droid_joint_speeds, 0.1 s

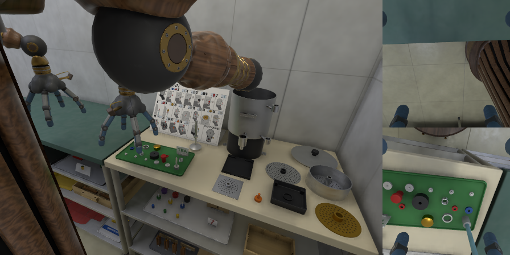R joints 16 76 -96 127 79 -91 56, 378 82 146, -8 1 -100, 58 82 -3, 195, tips 0 -110 179, 109 0 179, 0 109 179, -109 0 179. L joints 102 107 -108 142 -94 65 -9, 355 475 188, 1 0 -100, 68 -74 0, 195, tips 0 110 179, 110 0 179, 0 -110 179, -110 0 179. Torso joints 368. Base. Camera -147 -403 548, 82 34 -46, 39 -92 2

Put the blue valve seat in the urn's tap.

[-0.39, -0.23, -0.05, -0.40, -0.01, 0.17, -0.56, 0.00, 0.000, 0.000, 0.000, 0.000, 0.000, 0.000, 0.000, 0.000, 0.000, 0.000, 0.000, 0.000, 0.00, 0.00, 0.00, 0.00, 0.00, 0.00, 0.01, 0.00, 0.000, 0.000, 0.000, 0.000, 0.000, 0.000, 0.000, 0.000, 0.000, 0.000, 0.000, 0.000, 0.000, 0.000, 0.000, 0.00]
